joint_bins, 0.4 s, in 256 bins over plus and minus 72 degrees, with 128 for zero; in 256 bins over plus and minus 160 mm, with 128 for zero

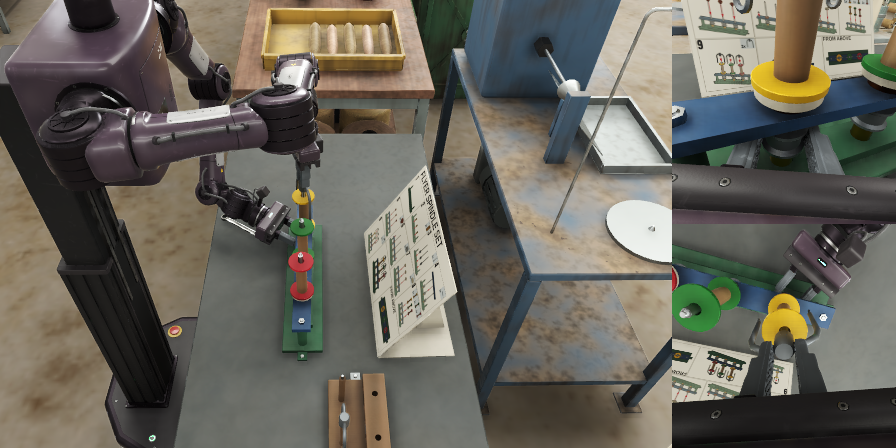R joints 94 -6 -106 87 -74 6 164, 386 105 270, -1 0 -100, -34 94 1, 20. L joints 17 34 -107 73 67 -4 -126, 385 105 59, 88 -40 -24, -41 -91 0, 37. Torso joints 874. Base. Camera 424 -877 1124, 3 70 -72, 100 -3 2

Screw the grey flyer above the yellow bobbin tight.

128 128 128 128 128 128 128 69 128 128 128 128 128 128 128 3 128 128 128 128
